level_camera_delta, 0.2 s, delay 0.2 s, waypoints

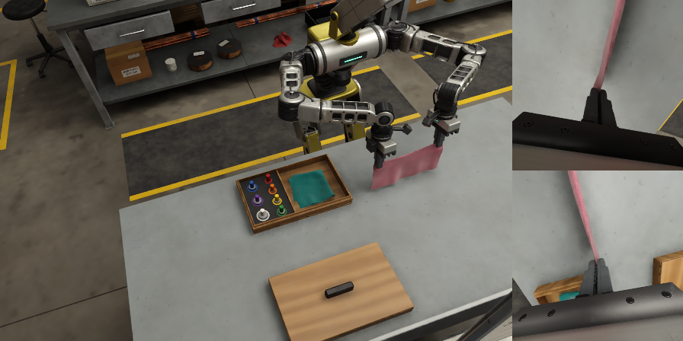R 343 1087 871, 6 98 -16, 34 -17 -93, 3. L 569 1089 956, 6 99 -16, -33 17 93, 3. Base. Camera 1238, -6 78 62, 100 8 0

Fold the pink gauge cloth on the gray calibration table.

R491524526500500500497 L489526527500500500497
